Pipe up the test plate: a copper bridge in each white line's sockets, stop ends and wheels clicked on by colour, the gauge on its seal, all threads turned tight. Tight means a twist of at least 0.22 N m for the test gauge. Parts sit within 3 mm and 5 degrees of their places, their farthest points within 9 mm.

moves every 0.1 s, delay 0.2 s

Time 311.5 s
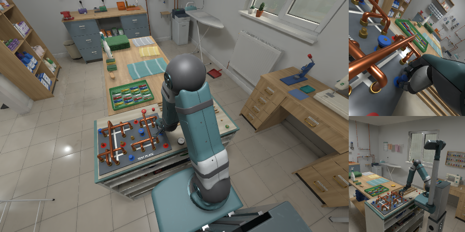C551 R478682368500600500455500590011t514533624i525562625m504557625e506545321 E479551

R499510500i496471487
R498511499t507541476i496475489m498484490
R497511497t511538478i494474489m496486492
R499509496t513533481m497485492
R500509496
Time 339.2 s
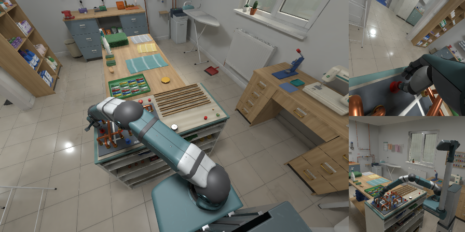C551 R374678375500600500417501556018t514530624i524562626m507562625e462582320 E479551

hold
Rt503506500
hold
R499524502t503506499
R499526502
R499527502t503507499
R499528502t504508499
hold
Rt504509499
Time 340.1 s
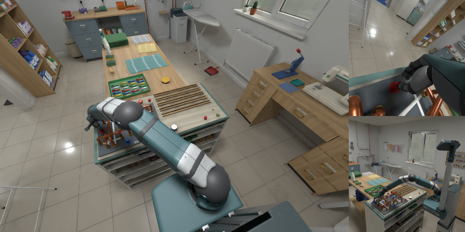C551 R373678376501600500417501556018t514529625i524562626m507562625e461582321 E479551

Rt504510499
Rt504510498
Rt504511498
hold
Rt504511498
R499527502
R498525502t505512498
R497525503
R497519503
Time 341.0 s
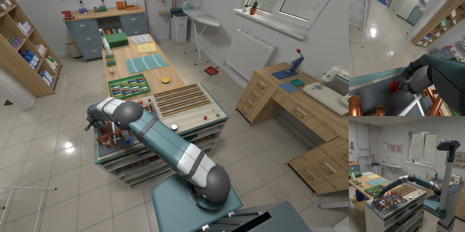C551 R373678376501600499417501556016t515531625i524562626m507562625e461583321 E479551

R498520502
R497520502
R497521502t504510497
R498522502t504510497
hold
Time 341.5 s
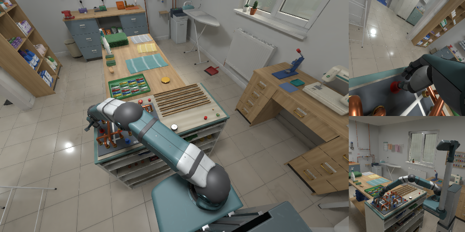C551 R373679376501600500417501556016t515532625i524562626m507562625e461584321 E479551

hold
hold
hold
Rt503507499
hold
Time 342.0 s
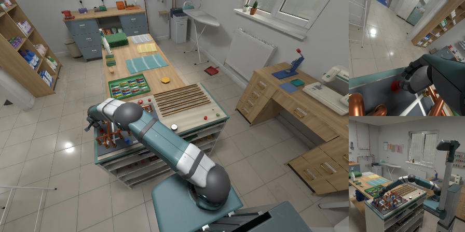C551 R372679376501600500417501556013t515534623i524562626m507562625e461584321 E479551

Rt503506500
Rt503505500
Rt503504500
Rt503502500
hold
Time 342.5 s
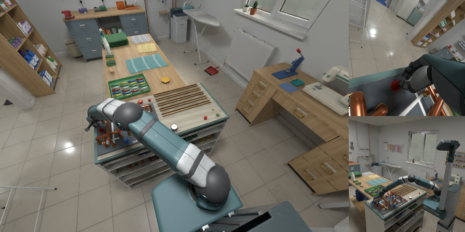C551 R372679376500600500417500556012t515536623i524562626m507562625e461584321 E479551

Rt503500501
Rt503499501
Rt503498502
Rt503497502
R501520501t503496502
R501517501t503494502
R501512500t502493502
R502508500t502492502
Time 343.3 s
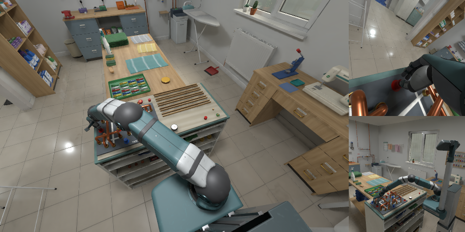C551 R372679376500600500417500556010t516537624i524562626m507562625e461584321 E479551

R502503499t502488502i500503500m500502500
R502498499t502487502
R502493500t501487502
R501489501t498497500
R500489500t497503499
